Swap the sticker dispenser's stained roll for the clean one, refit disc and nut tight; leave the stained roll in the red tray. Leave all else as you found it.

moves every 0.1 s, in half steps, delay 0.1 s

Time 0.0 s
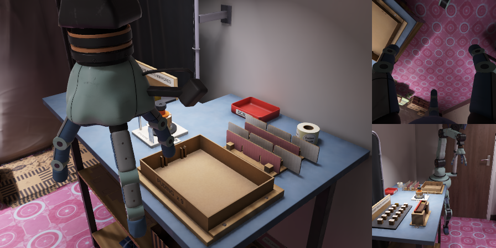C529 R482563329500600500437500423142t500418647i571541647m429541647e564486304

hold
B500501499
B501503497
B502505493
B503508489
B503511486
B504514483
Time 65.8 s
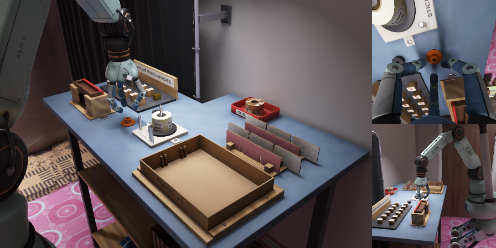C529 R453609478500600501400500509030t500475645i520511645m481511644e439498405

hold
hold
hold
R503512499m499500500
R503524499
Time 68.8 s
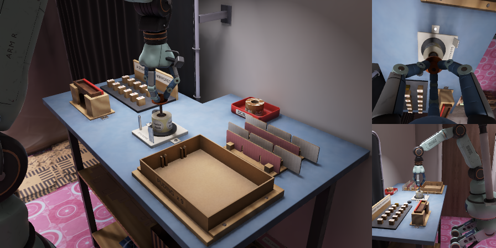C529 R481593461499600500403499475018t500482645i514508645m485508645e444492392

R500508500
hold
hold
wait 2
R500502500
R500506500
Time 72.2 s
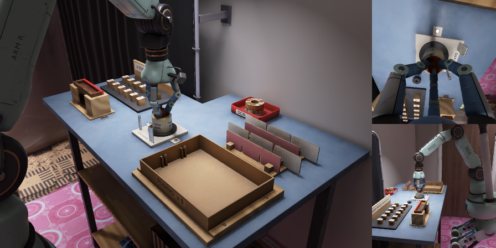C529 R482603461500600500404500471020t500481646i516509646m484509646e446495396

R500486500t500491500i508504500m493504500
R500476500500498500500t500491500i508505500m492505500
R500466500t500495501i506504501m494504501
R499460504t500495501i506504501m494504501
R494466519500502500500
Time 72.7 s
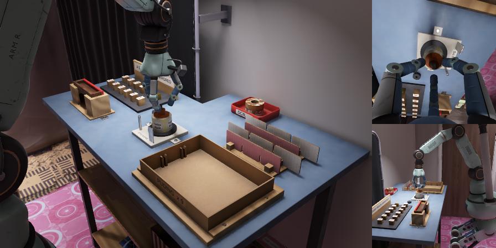C529 R481596461500600500405500468040t500472647i524514646m476514646e444493393

R490480541t500497500
R485498565499494502500
R482512583499486502500
R480526589500482500500
R480536582501480498500
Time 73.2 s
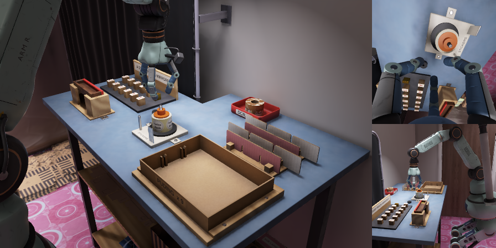C529 R477596479500600499408500461046t500469647i527515647m473515647e446500405

R484550567502480501500
R489560545502484501500
R494560526503486499500
R498550510503488499500
R499526502
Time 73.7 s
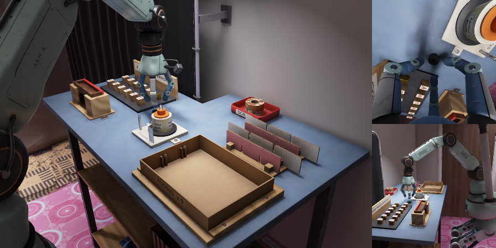C529 R475609491500600500414500448046t500469647i527515647m473515647e447509416

R500506500500500500500
hold
hold
R500512500
R499526497
R499528497
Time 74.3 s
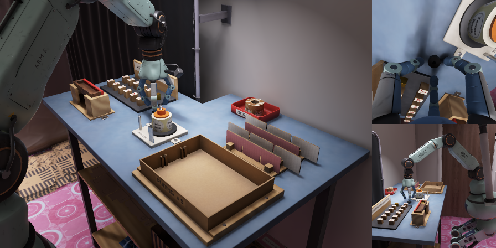C529 R475612491500600500415500447046t500469647i527515647m473515647e448511417

R500524500t500506500i494497500m505497500
R500520500t500503499i498499499m502499499
R500514500t500506498i492496497m508496497
Rt500505500i495497500m504498500
R500502500t500503501i497498501
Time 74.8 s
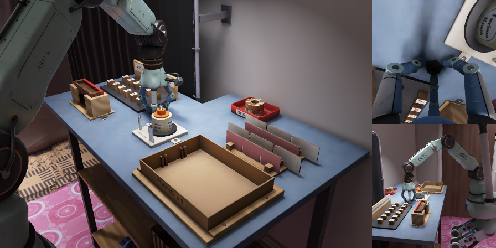C529 R475619490500600500415500447035t500474646i522513645m478513645e449513419

Rt500502501i499499501
Rt500504500i497498500m503498500
Rt500505500i496498500m504497500
Rt500505498i494497497m506496497
R500498500t500509496i488493494m512493494
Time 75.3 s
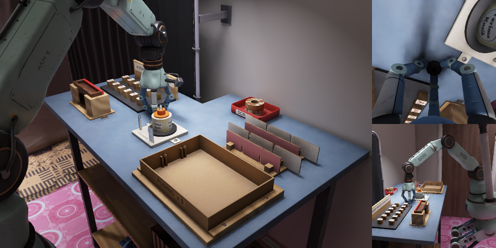C529 R475619490500600500415500447028t500478647i519511647m480511647e449513419

R500488500t500512494i484490491m516491491
R500470500500498500500i485491492
R501442498500492500500
R501420492500486500500
R507416473500482500500
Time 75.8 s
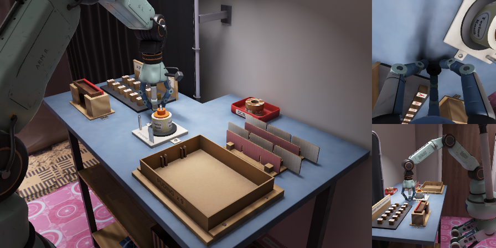C529 R475610490500600500417500444026t500479646i518510646m481510646e447508415

R513424451500480500500
R517442429500480500500
R521464414499482502500
R522476412499482502500
R521484420498484499500
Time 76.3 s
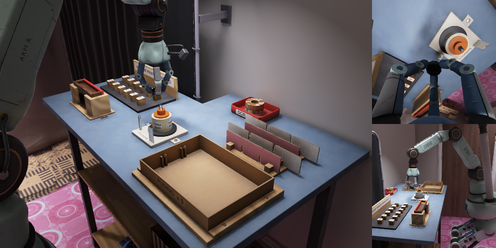C529 R479594473500600501429500430026t500479646i518510646m481510646e445495398

R515498441498488499500
R510510465498492499500
R504516484
R501514496498498499500
hold
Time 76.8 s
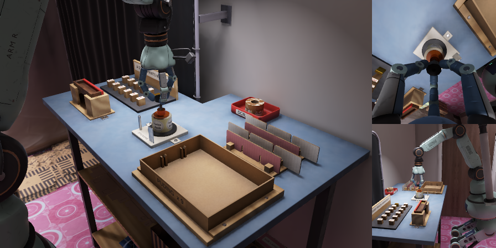C529 R482594461500600500435500424026t500479646i518510646m481510646e444493393

hold
R500500500
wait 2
R500502500
R500504500502500501500
R500506500
R500508500
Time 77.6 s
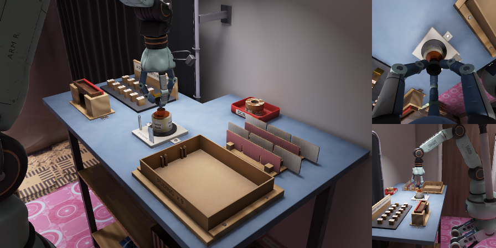C529 R482596461500600500435500424026t500479646i518510646m481510646e445493393

R500510500
R500508500
R501508498
R501508498
R500508500
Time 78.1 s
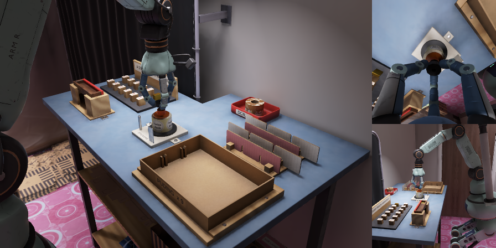C529 R482598461500600500435500424026t500479646i518510646m481511646e445493394

R500508500i487491493m515493493
hold
R500500500
hold
hold
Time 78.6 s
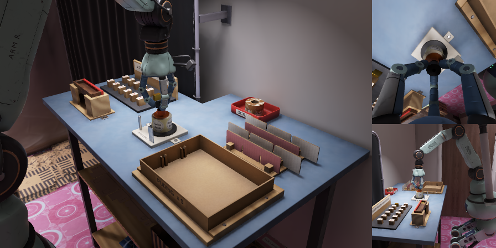C529 R482598461500600501435500424025t500479646i518510645m482511646e445493394

hold
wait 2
R500502500499546502500t500513494i485490492m517492492
R500502500499592502500t500514493i483489490m518491490
R500502500498608499500m518490490
R500502500498612499500i482490490m518489490
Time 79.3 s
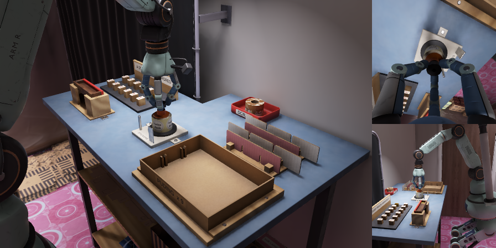C529 R482598461500600500409500459025t500480646i518510645m482512646e445494394

R500500500500612500500
R500500500500610500500
R500502500500610500500
R500502500499610502500
R500500500499610502500
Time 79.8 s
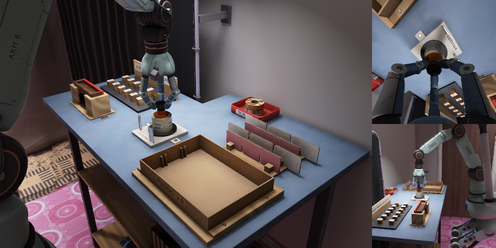C529 R482598461500600500425500566025t500479645i518510645m482511645e445494394

R500502500498612499500
R500502500498610499500
R500500500500610500500
R500502500500608500500
R500502500500612500500
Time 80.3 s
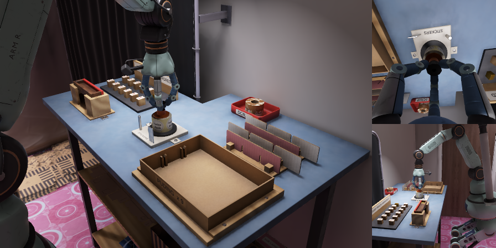C529 R482598461500600500509500600025t500479645i518510645m482511645e445494394

R500500500500610500500
R500502500499610502500
R500502500499612502500
R500502500500610500500
R500502500498608499500i481491490m517488491
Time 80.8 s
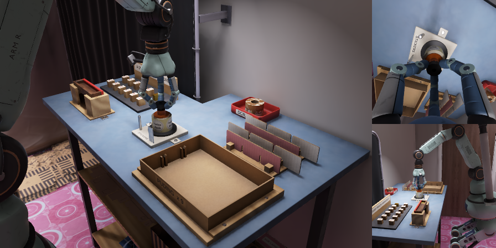C529 R481598461500600500591500542025t500479645i518510645m482511645e445494394

R500502500498610499500
R500502500500612500500
R501502498500612500500
R501502498500612500500
R500502500500610500500
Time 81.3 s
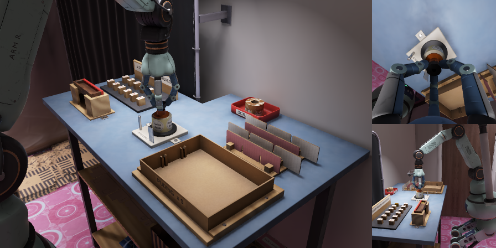C529 R482598461500600500576500435025t500479645i518510645m482510646e445494394

R500502500500610500500
R500502500500610500500
R500502500498610499500
R500502500497602501500t500511495i486492493m514492493
R500502500500552500500t500504499i495497498m505497498
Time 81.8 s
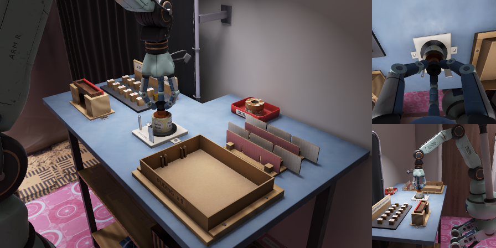C529 R482599461500600500493500400025t500479645i518510645m482510646e445494394

R500500500500500500500t500499500i501500500m499500500
R500500500500446500500t500497500i503502500m497501500
R500502500502408501500t500497500m497502500
R500502500502392501500i502501500
R500500500500390500500
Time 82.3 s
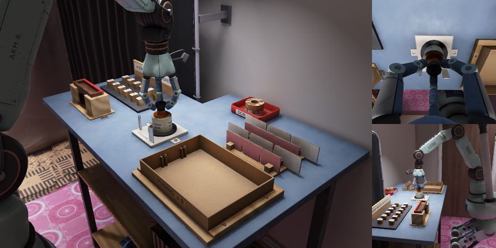C529 R482599461499600500526500403032t500476646i520512646m478512646e445494394

R500500500501392498500t500499500i502501500m499501500
R500500500502392501500t500498500
R500498500502392501500i503501501m499501501
R500500500500394500500t500498501
R500500500500390500500
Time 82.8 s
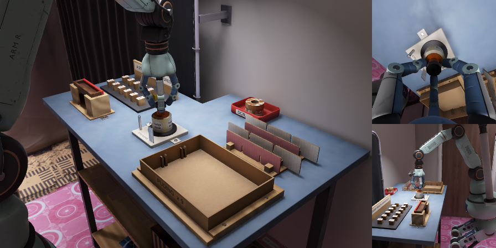C529 R482599461500600500598500482037t500474646i523513646m477513647e445494394

R500500500500392500500
R500500500500392500500
R500500500502390501500
R500500500502392501500
R500500500500390500500
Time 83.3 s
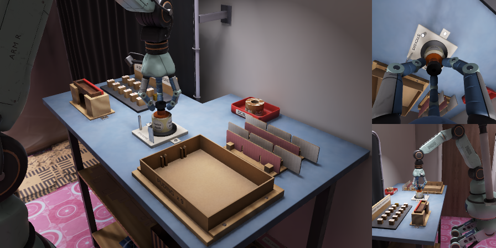C529 R482599461500600500567500574038t500473647i524513647m477513647e445494394

R500500500500390500500
R500500500500390500500
R500500500500392500500
R500500500502392501500
R500500500502392501500
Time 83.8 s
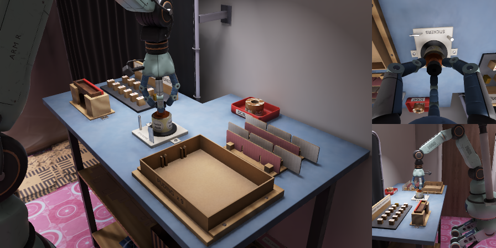C529 R482599461499600500471500596038t500473647i524513647m477513647e445494394

R500500500501390498500
R500500500501390498500
R500500500500390500500
R500500500500392500500
R500500500500392500500
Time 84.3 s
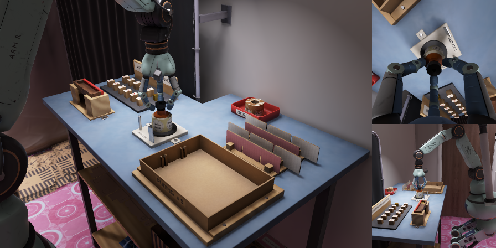C529 R482599461500600500406500533038t500473647i524513647m477513647e445494394

R500500500500394500500
R500500500502394501500t500506500i496498500m505497500
R500500500502390501500
R500500500500398500500t500506500i496498500m505497500
R500500500500438500500t500504500i496498500m504498500
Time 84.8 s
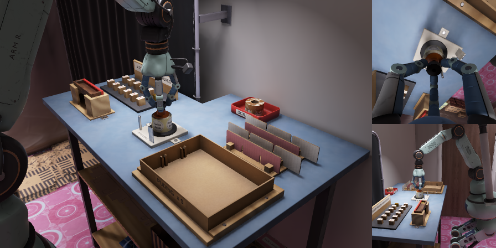C529 R482599461500600500428500430030t500477647i520512647m480511647e445494394

Rt500504498i496498498m506498497
Rt500510495i489493494m513494493
R500500500500500500500t500512494i486491492m516492491
Ri487492494
R500498500500508500500m515493493
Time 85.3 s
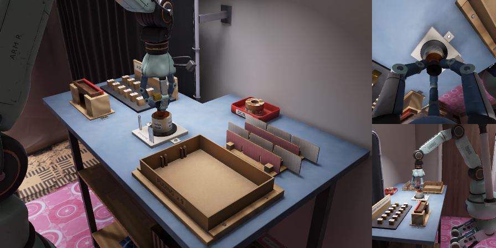C529 R482599461499600500435500424026t500479646i518511646m481510646e445494394

R500498500500546500500
R500498500500588500500m514492493
R501498498500606500500
R501498498498610499500t500513494i485492492m516490492
R500498500498610499500t500514494i483491491m518489491
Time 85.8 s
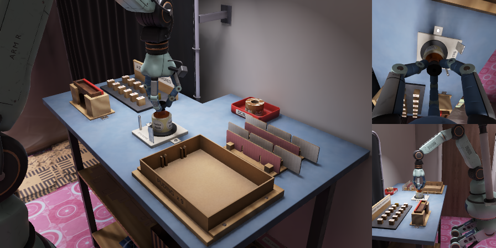C529 R482599461500600500402500479026t500479646i519510646m482511646e445494394

R500498500500608500500t500516493i481490490m520488489
R500498500500610500500
R500498500500610500500
R498498499500610500500
R500498500500610500500
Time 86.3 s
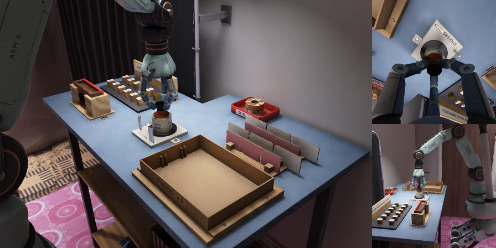C529 R482599461500600501441500581025t500480646i518511646m482510646e445494394

R500498500499608502500
R500498500499612502500
R500500500498610499500
R500498500498610499500
R500498500500612500500
